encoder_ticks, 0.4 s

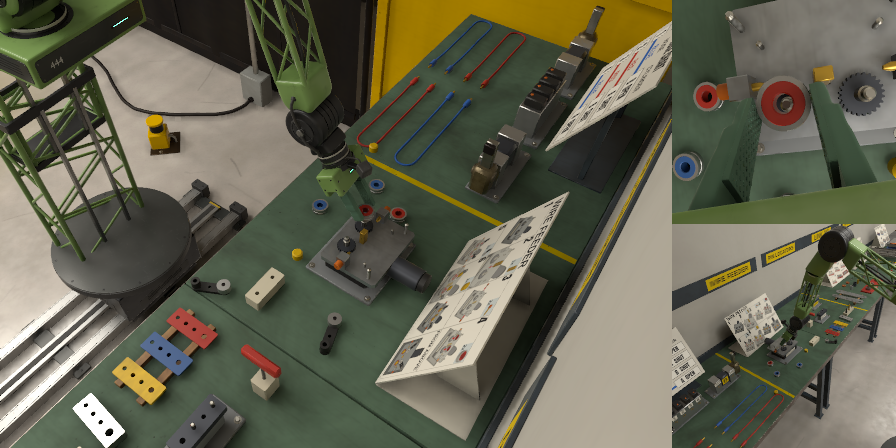R joints -1 56 106 2 -13 -1, 965 20 113, 51 0 -86, 0 -100 0, 39. Torso joints 870. Base. Camera 1310 -701 1040, -32 55 -77, 86 51 1
2032,2688,3257,2069,1897,2042,39,870,0,0,2048

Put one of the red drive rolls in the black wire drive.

2031,2694,3254,2083,1900,2028,30,870,0,0,2048
